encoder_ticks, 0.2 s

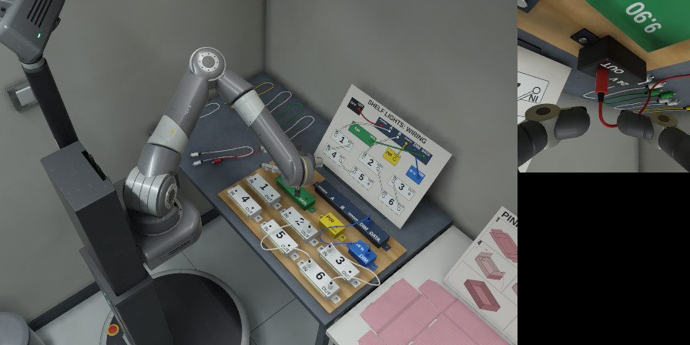R joints -34 65 -70 127 76 118 90, 589 -23 918, 54 53 -65, -71 70 -2, 22, tips 0 -24 158, 30 120 161, 0 21 160, -30 125 157. Torso joints 754. Base. Camera -218 -824 2187, 40 51 -76, 78 -62 0
1659,2792,1251,3496,2912,3393,3072,22,0,-24,158,30,120,161,0,21,160,-30,125,157,754,0,0,2048

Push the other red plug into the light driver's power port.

1636,2760,1203,3513,2843,3379,3046,23,0,-24,158,30,123,158,0,22,160,-30,125,157,752,0,0,2048
